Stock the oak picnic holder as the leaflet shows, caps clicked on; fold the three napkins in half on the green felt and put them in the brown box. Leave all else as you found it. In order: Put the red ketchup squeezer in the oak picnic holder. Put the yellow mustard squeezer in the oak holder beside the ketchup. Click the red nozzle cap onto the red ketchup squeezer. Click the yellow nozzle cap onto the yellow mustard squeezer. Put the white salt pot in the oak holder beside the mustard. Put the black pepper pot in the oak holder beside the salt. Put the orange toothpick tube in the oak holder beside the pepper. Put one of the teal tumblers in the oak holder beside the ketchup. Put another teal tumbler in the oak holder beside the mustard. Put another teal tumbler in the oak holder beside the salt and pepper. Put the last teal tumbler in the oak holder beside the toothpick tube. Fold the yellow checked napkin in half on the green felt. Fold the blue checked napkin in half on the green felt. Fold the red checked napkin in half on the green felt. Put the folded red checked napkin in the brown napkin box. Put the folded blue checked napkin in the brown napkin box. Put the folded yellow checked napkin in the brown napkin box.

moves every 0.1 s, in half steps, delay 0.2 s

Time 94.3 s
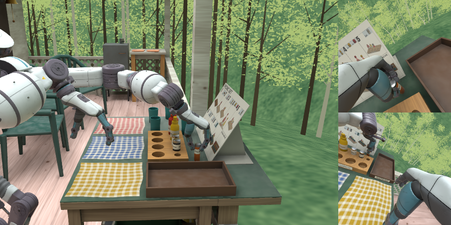C518 R434606510501600500597499475119t521486652i530630654m506630655e349585422 L533638562500600500400500492017t521461653i534425654m509423654e431580648

L500478500
L500470500
L500458500
L498452500
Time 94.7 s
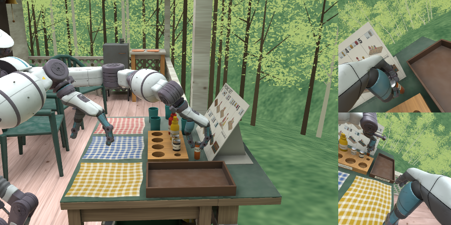C518 R434606510501600500597499475119t521486652i530630654m506630655e349585422 L533633562500600500400500492017t521461653i534425654m509423654e431579649

L489448496e498472502
L478452492e497466505
L463466484
L452480480
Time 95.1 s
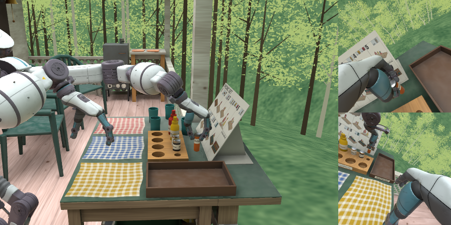C518 R434606510501600500597499475119t521486652i530630654m506630655e349585422 L531623561500600500400500492017t521461653i534425654m509423654e430573649

L445496479t501488496m499507497
L447500479t501486496i498507498m499508497
L450506481t501484496i498508498m499509497
L454512484t501483495
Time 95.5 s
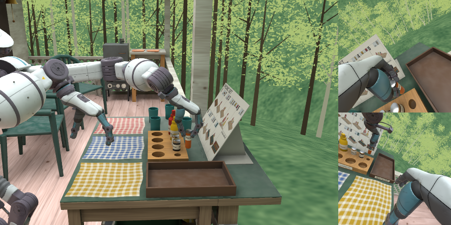C518 R434606510501600500597499475119t521486652i530630654m506630655e349585422 L520620557501600500400501492016t521461652i534425654m509423654e430572652

L466518492t501485496m500508497e498502511
L479524496t501489497i499506498m500506497e496504513
L489520498
L493512497
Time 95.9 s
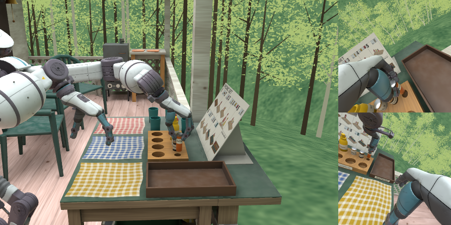C518 R434606510501600500597499475119t521486652i530630654m506630655e349585422 L512624555501600500400501492016t521461653i534425655m509423654e429573655

L496504499498500500500m500506498
L498502500
hold
hold
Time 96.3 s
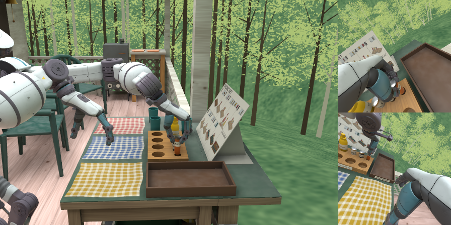C518 R434605510501600500597499475119t521486652i530630654m506630655e349585422 L511626554500600499400500492017t521461653i534425655m509423654e429573655

hold
hold
L500502500500500498500
L500504500
L500506500500500498500
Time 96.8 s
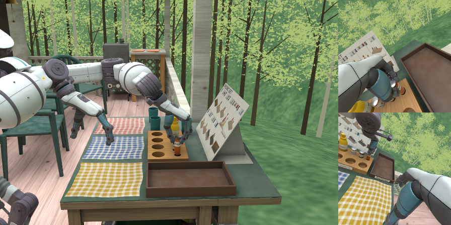C518 R434606510501600500597499475119t521486652i530630654m506630655e349585422 L511626554501600499400501492017t521461653i534425655m509423654e429574656

L500506500
L500510500
L500510500
L500510500
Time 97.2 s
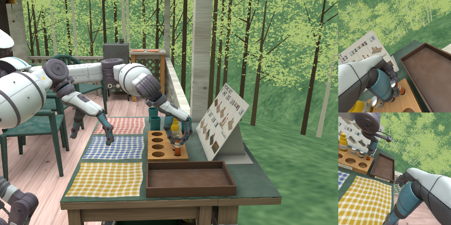C518 R434606510501600500597499475119t521486652i530630654m506630655e349585422 L511627554502600499400502492017t521461653i534425655m509423654e429575656

L500510500
L498510500
L500510500
L500512500
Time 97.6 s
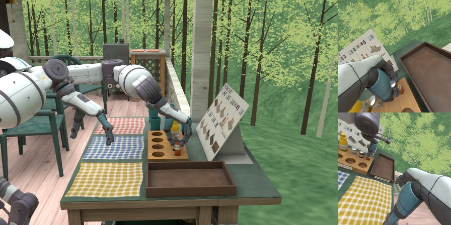C518 R434606510501600500597499475119t521486652i530630654m506630655e349585422 L511630554502600499400502492017t521461653i534425655m509423654e429576656

L500512500
L500510500
L500510500
L500510500
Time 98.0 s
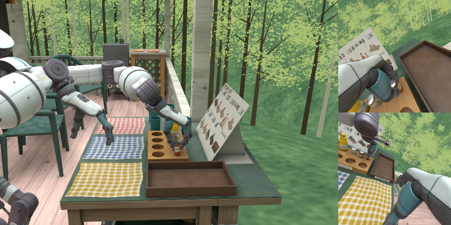C518 R434606510501600500597499475119t521486652i530630654m506630655e349585422 L511632554502600499400502492017t521461653i534425655m509423654e429577656

L500510500e498498502
L500510500
L500510500
L500512500
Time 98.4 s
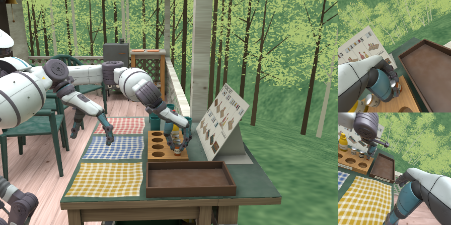C518 R434605510501600500597499475119t521486652i530630654m506630655e349585422 L511634554502600499400502492017t521461653i534425655m509423654e429577656

L500500500
Lt500487496m500507497
hold
hold
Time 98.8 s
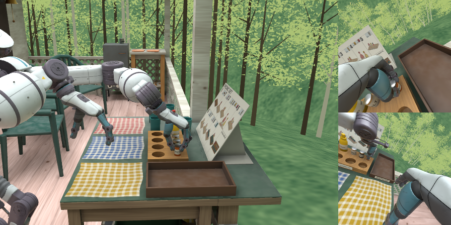C518 R434606510501600500597499475119t521486652i530630654m506630655e349585422 L511635554502600499400502492017t521461653i534425655m509423654e429578656

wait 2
Lt501488497
Lt500494499i500503499m500503499
Lt500501500i500499500m500500501
Lm500499500
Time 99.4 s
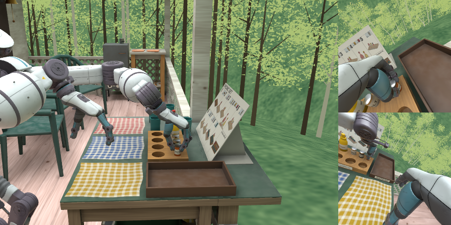C518 R434605510501600500597499475119t521486652i530630654m506630655e349585422 L511635554502600499400502492017t521461653i534425654m509423654e429578656

hold
Lt500500499i500499500m500499499
Lt500501500i500498500m500498500
Lt500505500i500494500m500494500
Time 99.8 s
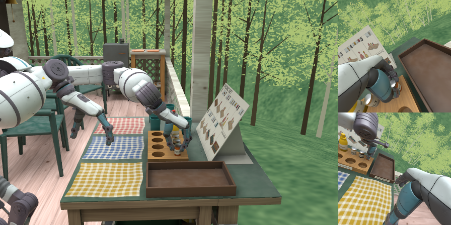C518 R434606510501600500597499475119t521486652i530630654m506630655e349585422 L511635554502600499400502492020t521463653i534423655m509421654e429578656

Lt500510501i500489500m500491500
hold
Lt501505500
Lm500499500
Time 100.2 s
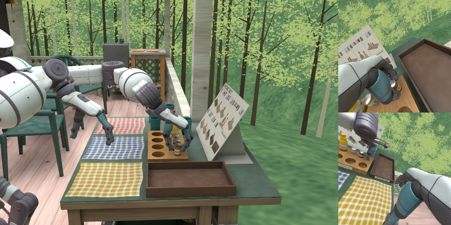C518 R434606510501600500597499475119t521486652i530630654m506630655e349585422 L511635554502600499400502492038t520471653i534413655m509412654e429578656

hold
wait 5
L500494500t500503500i500498500m500498500
L500486500t500506500i500494500m500494500
L500474500t500509500i500491500m500491500
